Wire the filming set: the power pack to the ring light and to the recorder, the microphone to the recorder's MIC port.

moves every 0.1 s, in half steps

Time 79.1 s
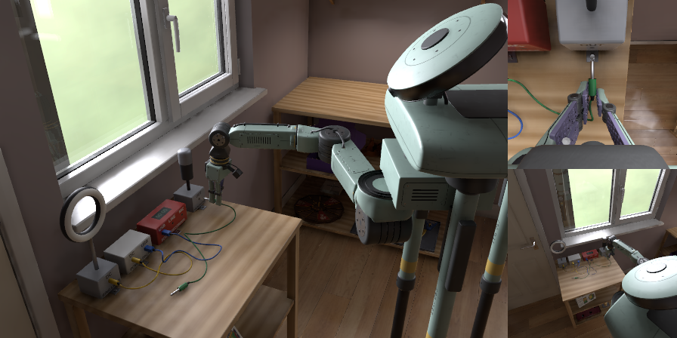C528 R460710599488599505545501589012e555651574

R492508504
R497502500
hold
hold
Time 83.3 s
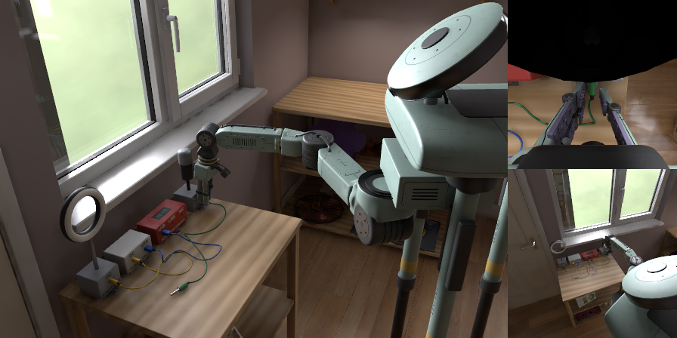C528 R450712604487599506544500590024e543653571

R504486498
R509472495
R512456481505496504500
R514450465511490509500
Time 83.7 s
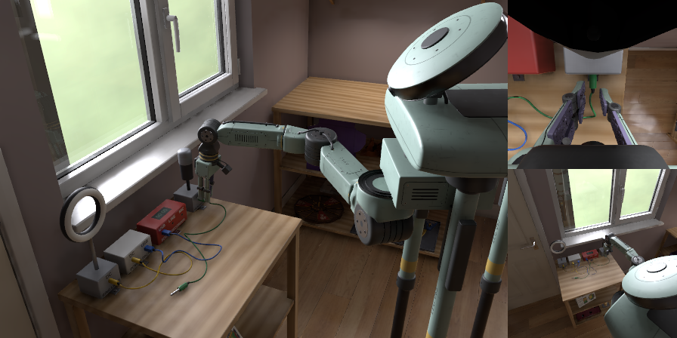C528 R451706602486599507543500590024e546650571

R508456441519480518500e571466513
R503470416527470524500e583470511
R499480400534464524500e571478507
R497486391536462523500e554478502
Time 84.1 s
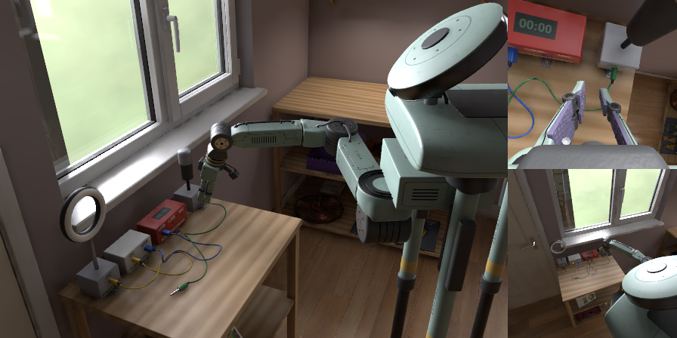C528 R452699586469592522526486596024e562644574

R494488381532458517500e534480499
R493492375529454512500e511480496
R490494370523454506500e491482495
R489498367517454498500e472482493
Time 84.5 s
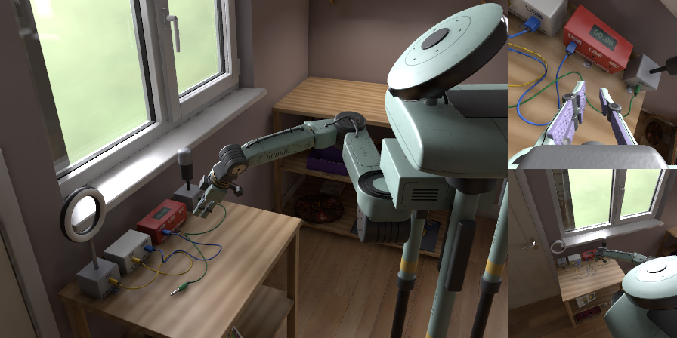C528 R451697559451582529497465594024e565639573

R488500369510452490500e455482490
R487500371506452482500e438480485
R485498369499452472500e416482477
R484498368492452461500e401488471
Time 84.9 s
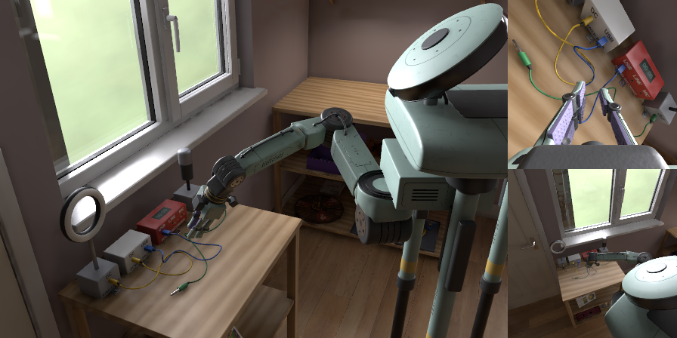C528 R448697531454587516461463584024e552635570

R480500373483452451500e384504463
R481506381476454446500e379520456
R486520408479462456500
R492532445485478473500
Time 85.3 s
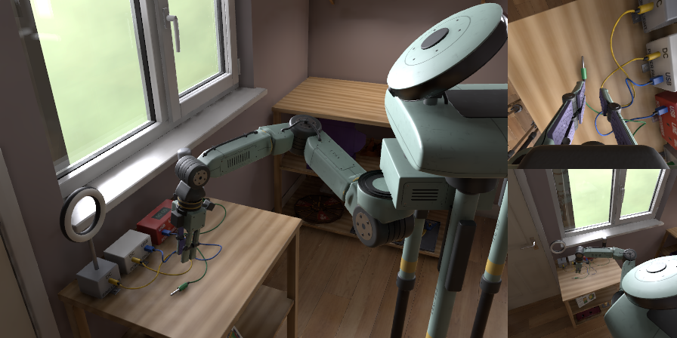C528 R444698507485599494428493569024e529637561

R495530474491490488500
R498520493
R500510500
R502504501500500500500
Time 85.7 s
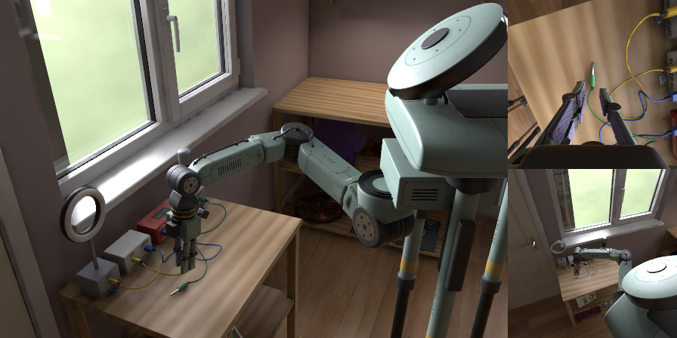C528 R444703503491599489425500566024e525642560

hold
hold
hold
R500518500
R500536500
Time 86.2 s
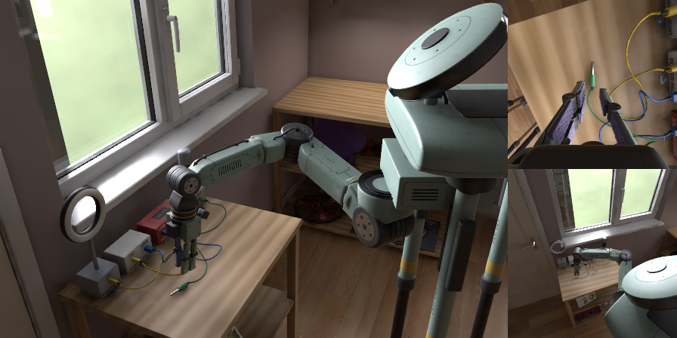C528 R444704504491599489424500566024e525643560

R500552500e498520503
R500556500e496522502
R503548500e496522502
R502536501e500516503
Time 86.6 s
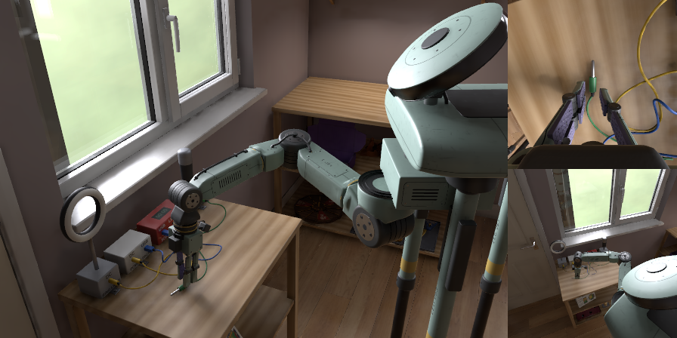C528 R444716503491599489424500566024e524647561

R500522500
R500514500
hold
hold
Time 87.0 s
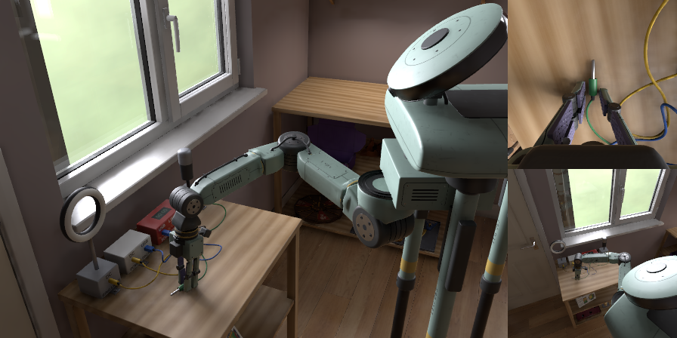C528 R444719503491599489424500566024e524649561

hold
R500500500500500500476
hold
hold
hold
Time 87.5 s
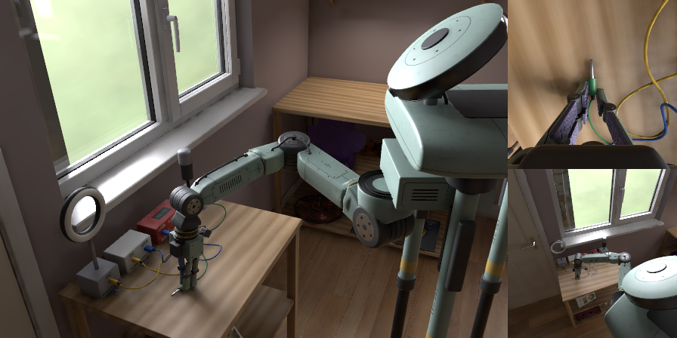C528 R444719503491599489425500566013e524649561

hold
hold
hold
hold
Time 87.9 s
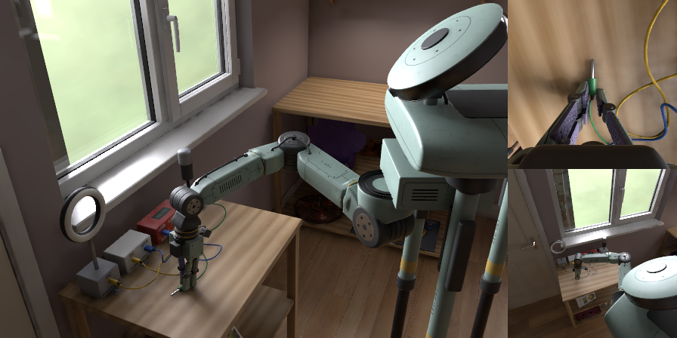C528 R444719503491599489424500566012e524649561

R500492500
R500480500
R503462502500502503500
R508446506503504505500
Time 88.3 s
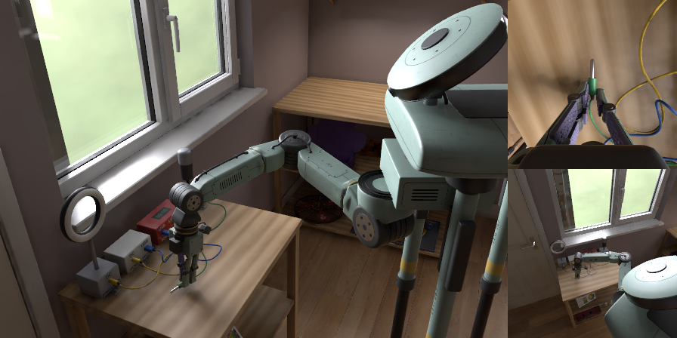C528 R444715504490599490425499566012e525647561

R522440514508512516500e543454516
R542446528512526530500e579444529
R556454539514534541500e607442533
R564460548513538545500e619450530
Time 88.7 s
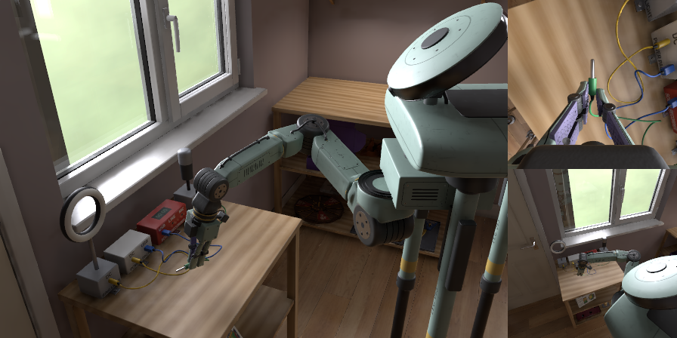C528 R452703509469595501439479577012e540636566

R566468559508544542500e620474528
R569474577499556540500e628494524
R564482596489564530500e620512518
R549494607480566515500e600520512
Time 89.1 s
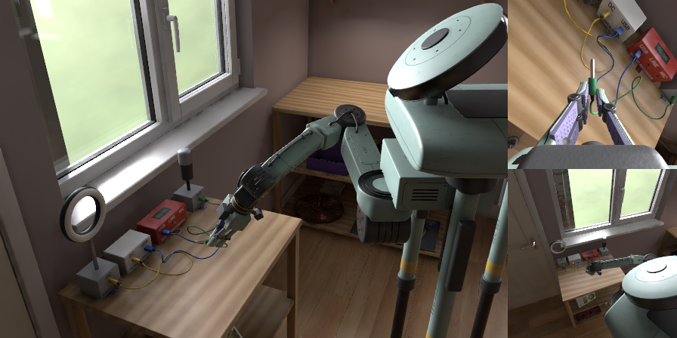C528 R467697525447583519481467592012e567634572

R522506614476562502500e559522506
R491514615473554489500e516520505
R469516608471546482500e476518504
R454518594472538478500e451518505
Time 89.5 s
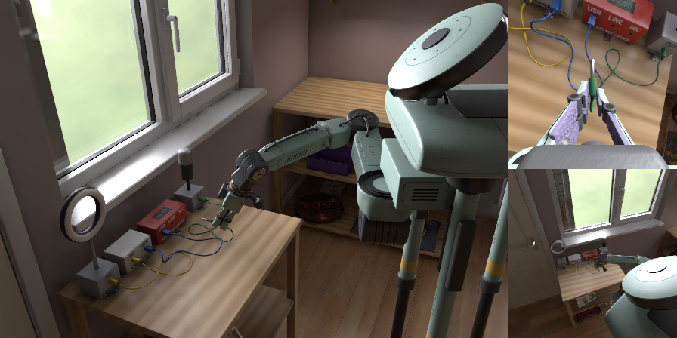C528 R467699549460589521519486597012e573639573

R449520582474530477500e430518501
R444522578477528477500e420518498
R446524572482524478500e418520494
R445530567485520480500e415522489
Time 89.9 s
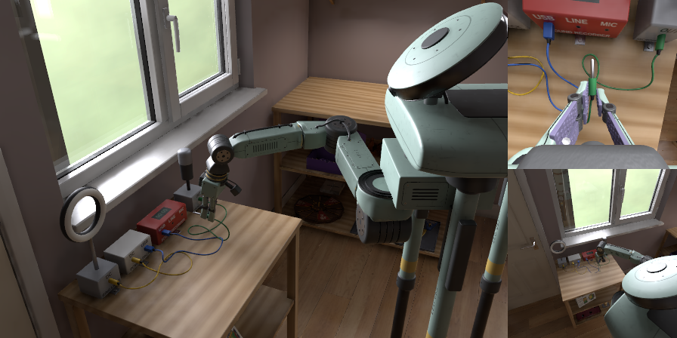C528 R455704566480598510538499592012e557643573

R453532550490514487500
R465532531496508492500
R476526517
R485516506502500501500
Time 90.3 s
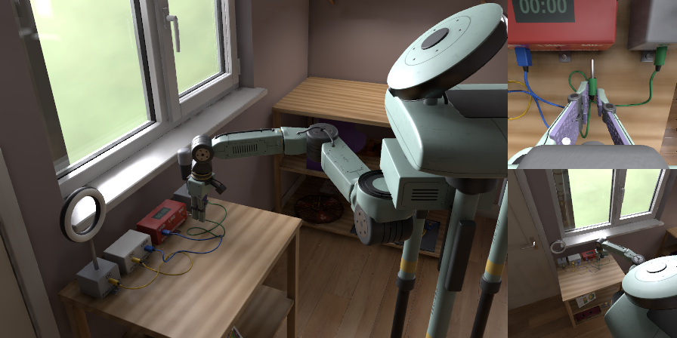C528 R448710574488599506545500589012e545648571

R493508502
hold
hold
R500500500
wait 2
R496500502
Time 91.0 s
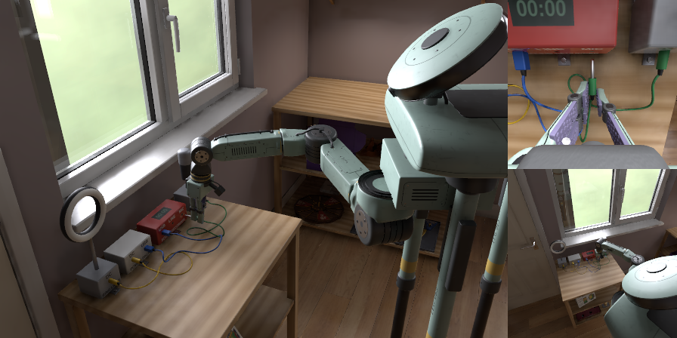C528 R447712574487599506545500590012e545648571

R495502503500498500500
R492502504
R489500504
R489500504
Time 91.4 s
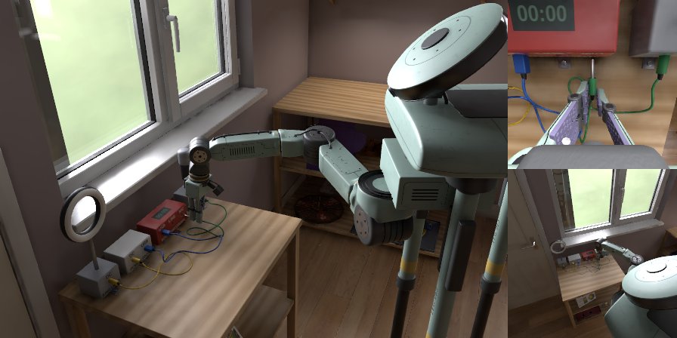C528 R445712575487599506544500590012e543649570

R491500505
R491500505
R489500504
R485500506
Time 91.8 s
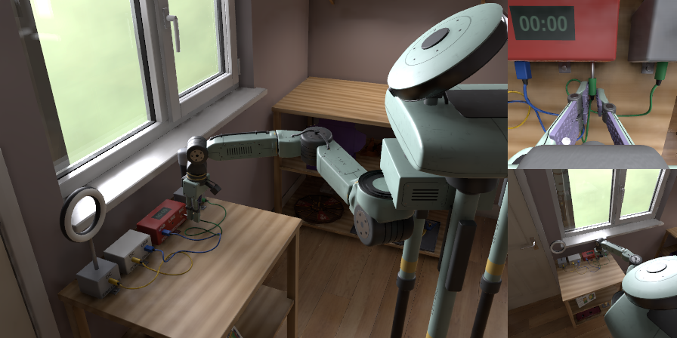C528 R443712576487599506544500590012e541649570

R484500508
R483500509
R480500510
R480500510
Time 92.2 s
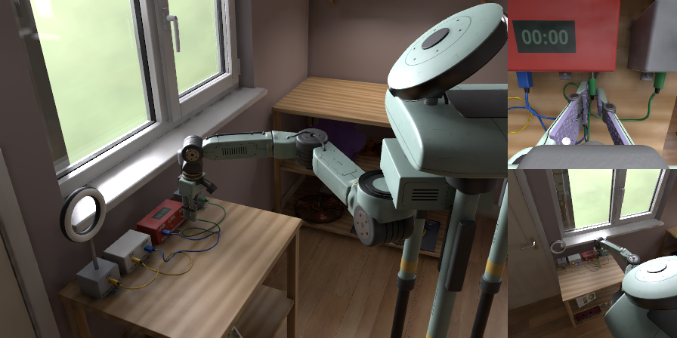C528 R440712578488599505544500590012e537650568

R480500510
R479502511
R483502509
R487500507
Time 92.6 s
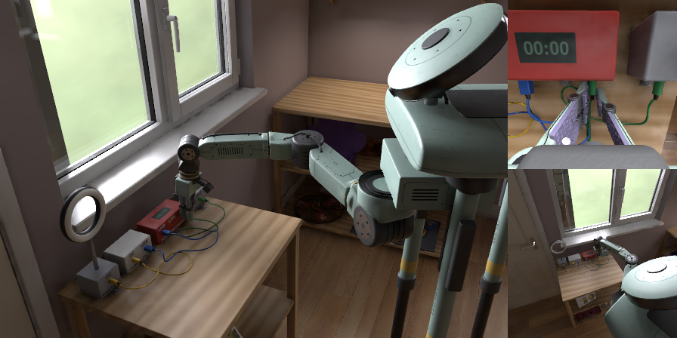C528 R437712579488599505544500590012e535651567

R488500506e495494496
hold
hold
R492500504
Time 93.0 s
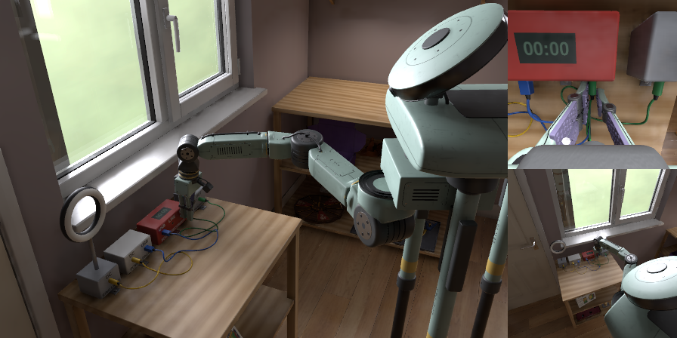C528 R437712579489599505544500590012e534650567

R496500502
R500500500
R503500500
hold
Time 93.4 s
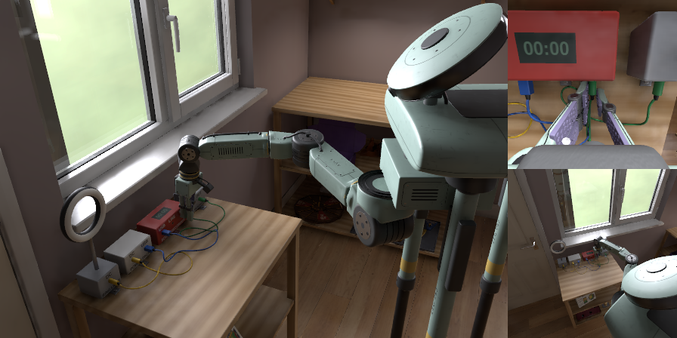C528 R437712579488599506544500590012e535650567

hold
R502500501500500500533
hold
R501500498
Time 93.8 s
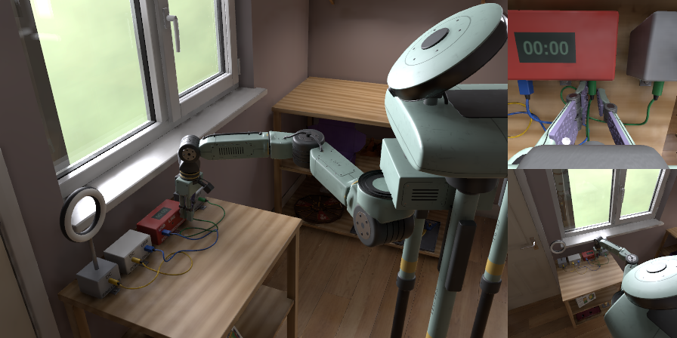C528 R438712579488599506544500590018e535650567

hold
R500500500
hold
hold
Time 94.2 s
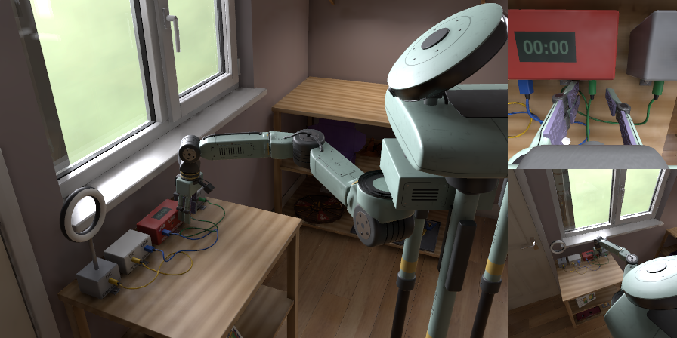C528 R438712579487599506544500590045e536650568

hold
R500498500
R504488498
R508476496
R515462491502500501500
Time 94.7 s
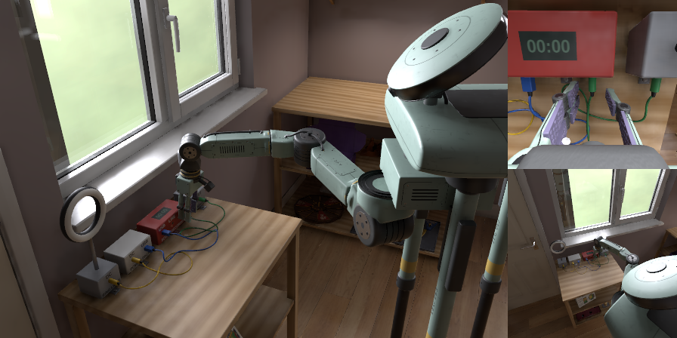C528 R439709579487599506544500590046e537649568

R522452484503500505500e534468509
R535446472509500512500e565458515
R548446461514500518500
R553452452517500524500
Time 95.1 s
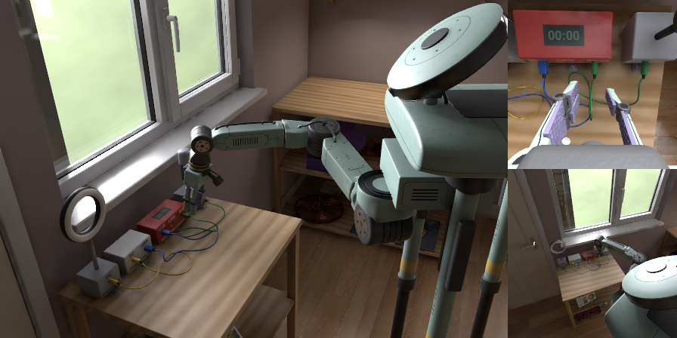C528 R446698573479597513544498590046e549641571

R553460452516500525500
R554462451517500526500
R551462451517500526500e582468498
R546468455516500522500e569472496
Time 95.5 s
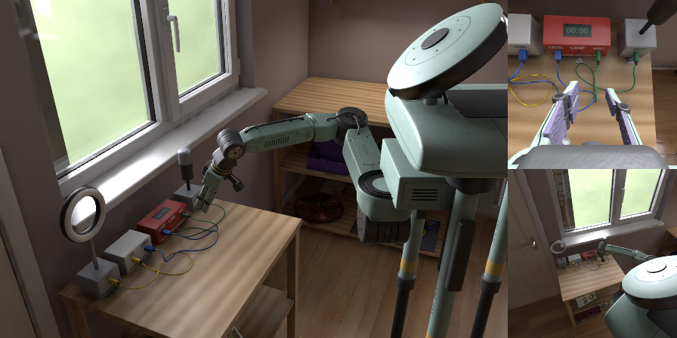C528 R457690562460588526545494589046e568634572

R534476466510500516500e549484495
R524484478506500512500e532490495
R514490488504500508500e522494497
Re508498499
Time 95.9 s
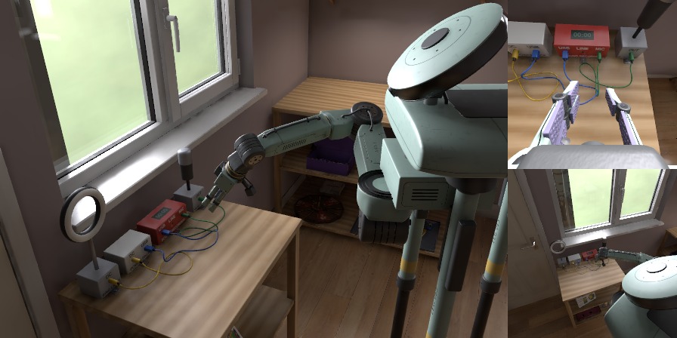C528 R463686557452582531546493589046e577632571

R501500498
hold
hold
hold
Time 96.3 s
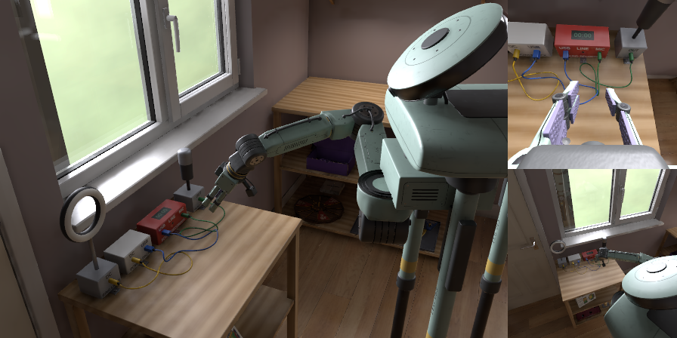C528 R463686557452582531546493589046e577632571

hold
hold
hold
hold
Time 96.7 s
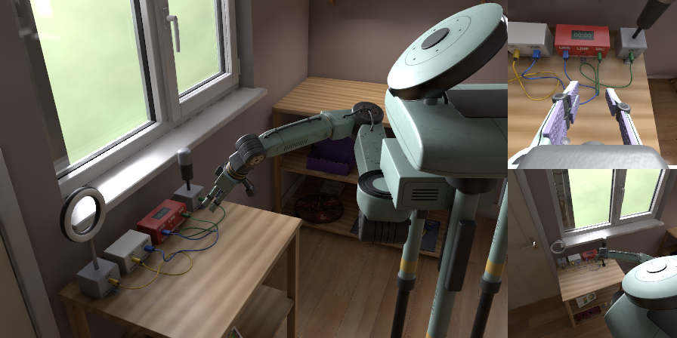C528 R463686557452582531545493589046e577632571

done
